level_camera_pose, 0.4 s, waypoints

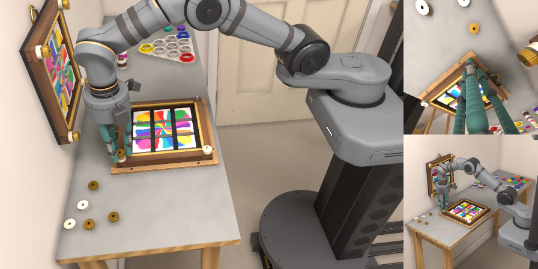R -216 643 610, -1 100 0, -99 -1 -15, 31. Camera 700, 0 69 72, 100 0 0
R446661402499600500401499485031

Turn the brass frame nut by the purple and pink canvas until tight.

R446661402499600500440499420013
